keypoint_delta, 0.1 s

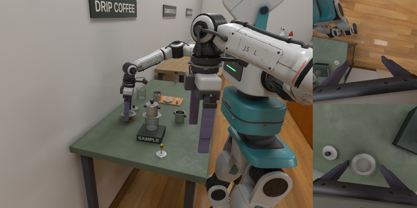R -153 523 1068, -8 100 0, 1 0 -100, 122. L 115 286 479, 0 100 0, 1 0 -100, 128. Base. Camera 564, 1 40 92, 100 -2 0

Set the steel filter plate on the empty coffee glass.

R500500499500499463499501541 L500500500 B500500500
